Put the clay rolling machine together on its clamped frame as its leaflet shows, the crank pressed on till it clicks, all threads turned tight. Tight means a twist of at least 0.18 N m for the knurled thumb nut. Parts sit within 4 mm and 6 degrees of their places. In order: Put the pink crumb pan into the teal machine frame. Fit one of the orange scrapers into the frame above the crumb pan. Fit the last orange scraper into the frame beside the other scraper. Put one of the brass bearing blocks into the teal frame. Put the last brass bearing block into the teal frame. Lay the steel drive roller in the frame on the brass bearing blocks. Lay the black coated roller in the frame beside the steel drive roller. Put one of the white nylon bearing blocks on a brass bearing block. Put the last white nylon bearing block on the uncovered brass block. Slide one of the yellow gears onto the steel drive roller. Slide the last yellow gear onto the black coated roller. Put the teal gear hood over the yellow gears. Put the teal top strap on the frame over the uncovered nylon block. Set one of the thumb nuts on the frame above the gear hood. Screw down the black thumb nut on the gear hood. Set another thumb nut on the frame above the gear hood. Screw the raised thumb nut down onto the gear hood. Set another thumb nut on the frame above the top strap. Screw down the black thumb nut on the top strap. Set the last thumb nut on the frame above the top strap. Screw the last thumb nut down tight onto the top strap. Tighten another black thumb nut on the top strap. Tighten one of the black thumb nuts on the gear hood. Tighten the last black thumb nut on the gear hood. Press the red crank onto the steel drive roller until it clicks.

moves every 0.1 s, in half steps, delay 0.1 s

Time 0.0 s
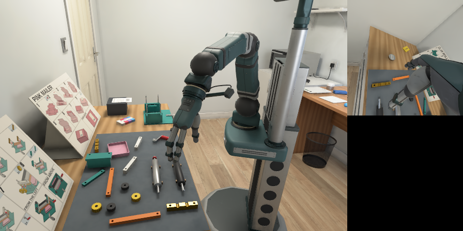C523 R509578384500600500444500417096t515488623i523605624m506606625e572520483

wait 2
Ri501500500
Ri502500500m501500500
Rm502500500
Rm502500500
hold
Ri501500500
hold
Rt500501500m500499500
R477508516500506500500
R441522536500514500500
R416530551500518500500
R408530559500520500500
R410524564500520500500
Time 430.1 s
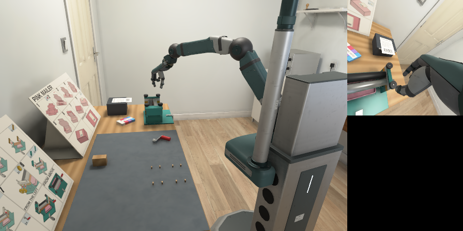C523 R478587571499600500421499561020t515522624i515572625m506544575e574526502

Rt500476501i506527501m498528544
Rt501472499i505525499m498551545
Rt500477497i506520497m500553529
Ri504510497m502535509
Rm502520500
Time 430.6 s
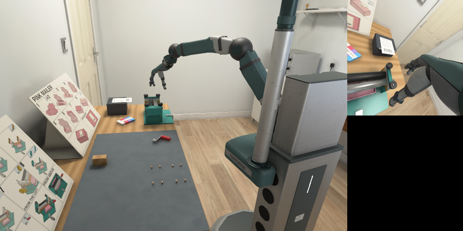C523 R478587571499600500421499561091t515491624i521602625m504593626e574526502

hold
hold
R501506498507488494500t500505501i500493501m501493500
R499512497515476492500t500511501i500484501m500487500
R499516497518472491500t500515501i500485501
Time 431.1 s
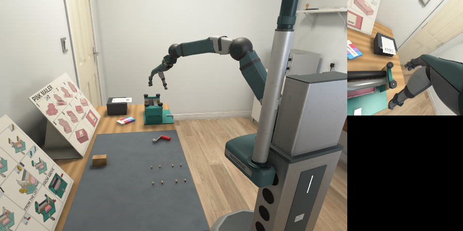C523 R478588571502600505416499554091t515493624i523598625m506599625e573526502

R500516496518472491500t500513500i501487500m500488500
R500516496519472491500t500512500i501487500m500488500
R500516496519472491500t500513500i500488500m500488500
R500518496518474491500t500514500i500488500m500488500
R500522496515478492500t500512500i500495500m500488500
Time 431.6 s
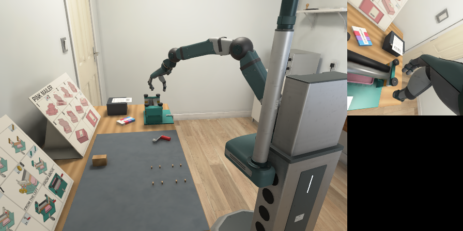C523 R478592571507597522406499533055t515511624i524579625m506582625e574525501

R499518497509486495500t500509500i500495500m500495500
R500512500t500502500i500496500m500495500
R500508500t500502500m500497500
Rt500502500i500499500m500498500
Rt501513497i499494499m500494498
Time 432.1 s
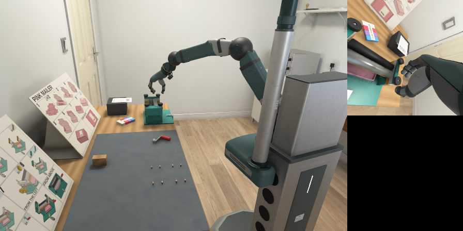C523 R478595571508596528403500525037t515520624i524572625m506572625e573525501

Rt501505499i500497499m500497499
Rt501513497i499492499m500493498
Rt500494502i500503501m500502502
R502502501m500503501
R502516501
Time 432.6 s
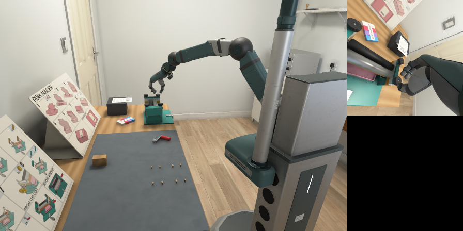C523 R478595571508596528403500525028t516526624i523569625m506569625e573525501

R501528503m500502500
R499522502
R500508500
hold
Rt500507500i501494500m500495501
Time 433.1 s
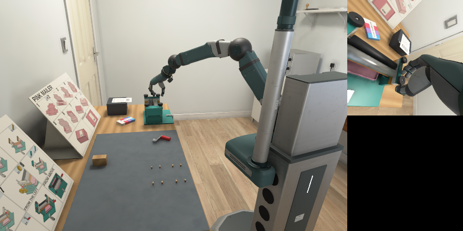C523 R478599571508596528403500525034t515522625i523571626m506571625e572526502

Ri500489500m500489501
Rt500507500i500494500m500490500
R502502501500500500500t500506499i500493499
Rt500508498m500496498
Rt502523492i498488496m500490495
Rt504535484i497481493m499483491
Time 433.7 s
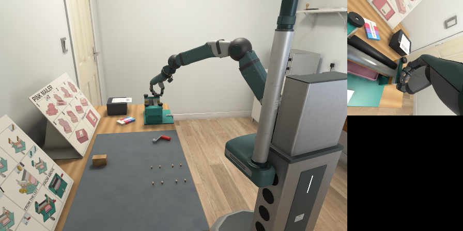C523 R478599571508596528403500526017t515531624i524563625m507562625e572526502

Rt504535483i497480492m499483491
R500500500497502501500t504534484m499483492
R499500502490512502500t504533485
R499500502482522505500t504532486i496482494m499485493
R499500502479528508500t504529488i496484495m498486494
R501500503480530510500t505526490i497487496m499488495
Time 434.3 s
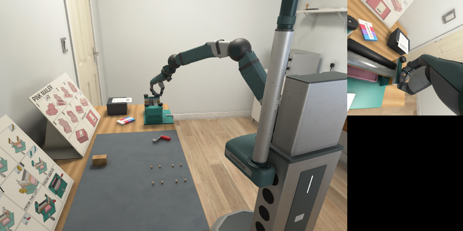C523 R478599571508597521406500534015t514531624i525562625m507561625e572527502

R501500503480532510500t507522492i498489496m499490496
R502500505480532510500t507519494i498490497m500491497
R502500505482532511500t507517495i498491497m499492497
R503500504482532514500t507516495i498492497
R505500504482532514500
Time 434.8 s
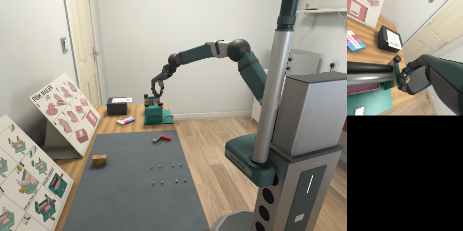C523 R478599571501600502419500559016t512530624i524562626m506561625e572527504

R505500504484532515500t508519494i498490497m500492497
R504500502485532517500t508524492i498487496m500489496
R504500502485532517500t509528489i498485495m500487495
R504502502485530517500
R504500502487528518500m499488495
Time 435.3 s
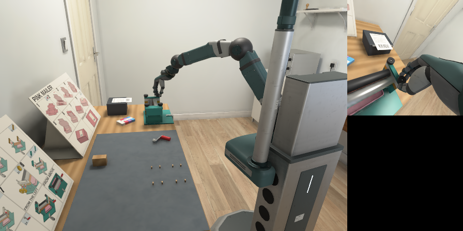C523 R479599571483598488441500581016t513530624i525561626m506561625e574526503

R502500501492518512500t509526491i497487495
Rt510524491m499489496
R500500500499502502500t510523492i497488495m500490496
Rt510522493i497489496m500491497
Rt510521493m500492497
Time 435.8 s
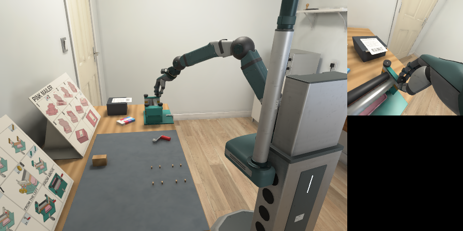C523 R479599571475596486450500587016t513530624i525561626m506561625e575525502

Rt507515495i498492497m499494498
Rt502505499i500497499m500498499
Rt500499500i501501500m500501500
Rt500497500i500503500m500503500
Rt500495500i500505500m500505500
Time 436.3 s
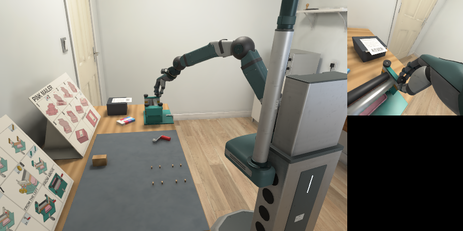C523 R479599571475596486450500587019t512529624i525563626m506563625e575525502

Rt502492500i500510499m500510500
Rt502494500i500507499m500508500
Rt502497500i499504500m500504501
Rt501500500
hold
hold
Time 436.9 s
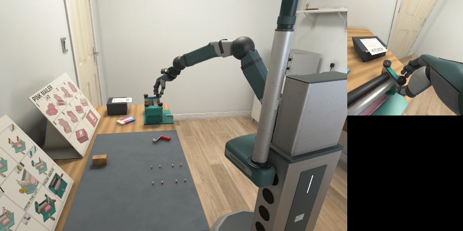C523 R479599571475596486450500587035t515522624i524572626m506571626e575525502

R498500499507488494500
R496500498515476487500
R496500498518470484500
R497500496518470484500
R497498496518470486500
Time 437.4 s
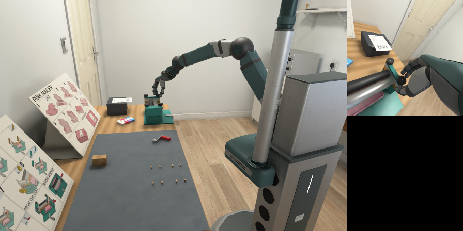C523 R479600571485599492436496577034t515522624i524571626m506571626e575525503

R497498496519470487500
R497500496519470487500
R497500496518470486500
R497500496518472486500
R499500497518470486500
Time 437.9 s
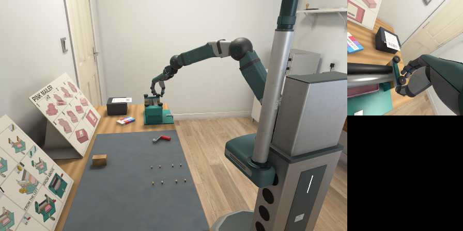C523 R478600571498600507417495556034t515522624i524571626m506571626e573526502

R499500497518470486500
R498500495518470486500
R498500495519470487500
R499500497517472488500
R499500497511484492500
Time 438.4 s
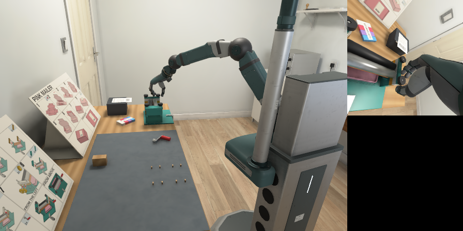C523 R478599571506597525405498530034t515522624i524571626m506571626e573526502

R500500500504494497500
hold
R500502500t501506500i500494500m500493500
Rt501503499i500497499m500498499
Rt502516496i499491498m500492497
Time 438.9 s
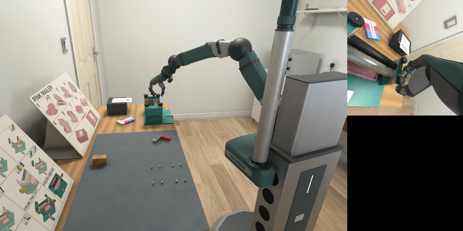C523 R478599571507596528403500525027t515525624i523568625m506567626e572526501

Rt503530490i498485496m499486494
Rt504538483i498480493m499481492
R499498502
R499498502499502502500t503535483i498483494m500484493
R498498504491512505500
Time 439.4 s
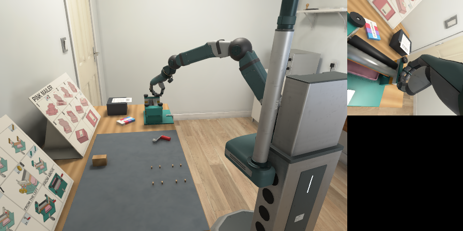C523 R478600570508596528403500526016t517532623i524563624m505563623e572526501

R497498505481524507500
R499498506479530508500
R499498506478530510500
R501498507480530510500
R503498508482532511500t507536482m498483492
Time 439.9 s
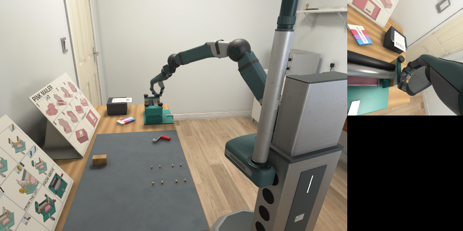C523 R478600570506599511411500546016t513531623i523561624m507563624e572527503

R503500508481532513500
R503500508482534514500
R503498508482534516500
R505498509483532517500
R505498509485532517500t512535483
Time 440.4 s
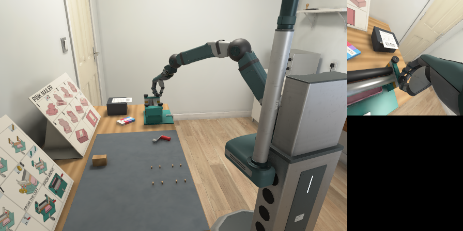C523 R478600570494600494428500569014t510533622i524561624m504563623e572527503

R505498509484532519500
R506500507484532519500
R506500507486530520500t514535483i497484493m501484493
R504500506491520514500
hold
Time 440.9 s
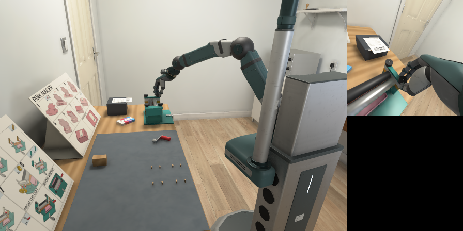C523 R479600571476596486449500586014t510533622i525561625m506563623e575525502

hold
Rt511527489i497487495m500488495
Rt504510498i499496499m500496499
Rt500499500i500501500m500501500
Rt500497500i500503500m500503500
Rt500496500i500505500m500505500
Rt503492500i500508500m500509501
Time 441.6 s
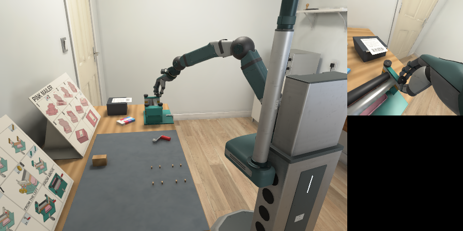C523 R479600571475596486450500586021t510529623i525564625m506565623e575525502

Rt504491501i499507500m500506502
Rt504494501
Rt502498501m500500501
hold
Rt501501500
Rt501501500
hold
R500498500501498498500
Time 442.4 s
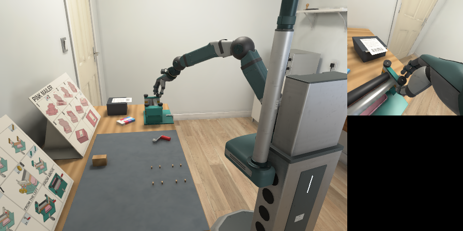C523 R479600571475596486450500587034t515522624i524571625m506571625e575525502

R500498500507488494500
R498500499514478489500
R497500496518472486500
R497500496518470484500
R497498496518470484500
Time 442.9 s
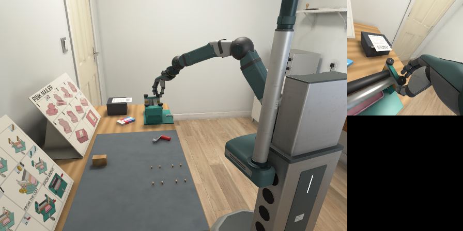C523 R479599571485599492436496577034t515522624i524571625m506571625e575525502

R497498496518470486500
R497500496518470486500
R497500496518470486500
R497500496518472486500
R499500497519470487500
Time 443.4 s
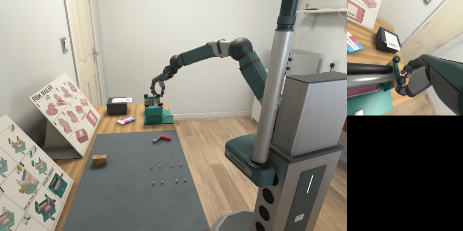C523 R478599571499600507417495556034t515522624i524571625m506571625e573526502

R499500497519470487500
R497500496518472486500
R498500495518472486500
R498500495517472488500
R499500497511482492500
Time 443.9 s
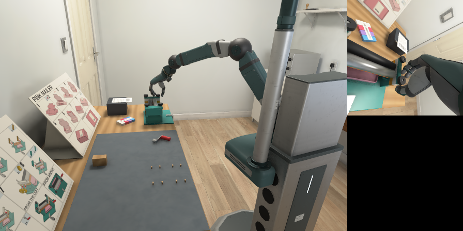C523 R478600571507597524405499531034t515522624i524571625m506571625e573526502

hold
hold
Rt500505500i499496500m500495500
Rt500511500i500490500m500489500
Ri500490500
Rt500504499i500499500m500498499
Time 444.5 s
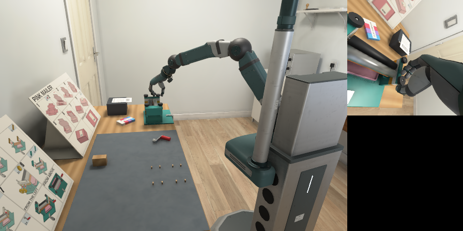C523 R478599571508596528403500526026t515526624i524568625m506567625e572526502

Rt502515495i499497498m500496497
Rt503527489i498490496m500490494
R500500500499502502500t504533485i498486495m499486493
R499498502491512505500t505535483i498484494m499485492
R498496504484522506500
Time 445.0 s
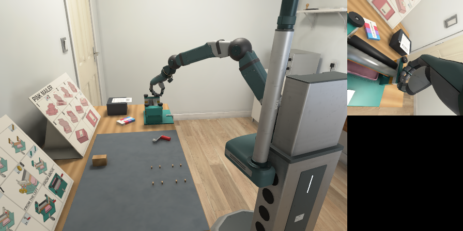C523 R479600571508596527404500527016t515532623i524564624m506562624e572526502

R498496504479528508500t506536483i497482494m500482493
R498496504478530510500t507536482
R498496504480532510500
R500498504481532513500
R500498504481532513500t510535483i497486494m497483492
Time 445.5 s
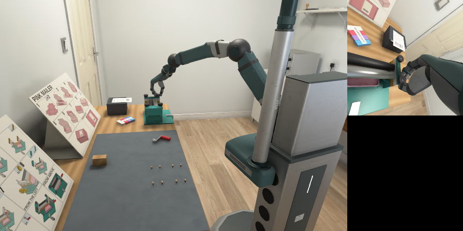C523 R478600571505599509413500549015t511532623i524561624m508563624e572527503

R503498504481532513500t512533485i497487495
R504498506482532514500t513531487i497489496m497484493
R504498506483534517500t515530487m498485493
R505498504483534517500t515529488i498490496m499485494
R506500505485532517500
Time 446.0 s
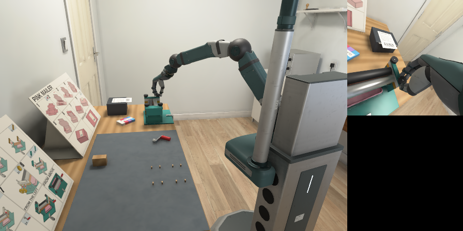C523 R478599571491599492432500574015t508532623i523561624m505563624e573526503

R506500505484532519500t515529488i498489496
R505500504487530518500
R503500504492518512500
Rt517529488i498488495
hold
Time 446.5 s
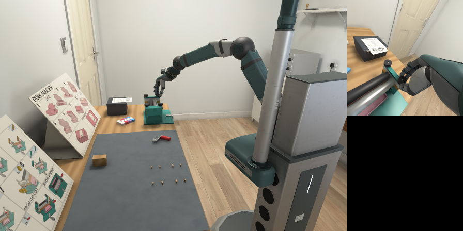C523 R479599571475596486450500586015t509532623i524562625m506563624e575525502

R499500502
Rt513522492i498490497m500490496
Rt503508498i499497499m500496499
Rt494499499i500501500m500501500
Rt494497499i500504500m500503500
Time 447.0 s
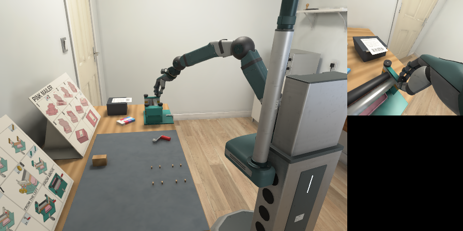C523 R479599571475596486450500586017t514531624i525562625m506563625e575525502

Rt496496499i500506500m500505500
Rt500492500i500510500m500509500
Rt503492501i499506501m501508501
Rt504496501m501504500
Rt504499501
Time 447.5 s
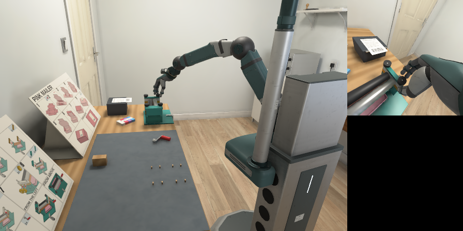C523 R479599571475596485450500587033t511523623i524571625m506571625e575525502

Rm500499500
hold
Rt501501500
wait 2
R500500500507488494500
R498500499514476489500
R497500496518472486500
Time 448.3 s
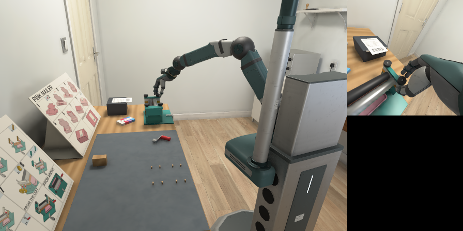C523 R479599571478597488445498584034t515522624i524571626m506571625e575525502

R497500496518470484500
R497498496518470484500
R496498498518470486500
R497500496518470486500
R497500496518470486500
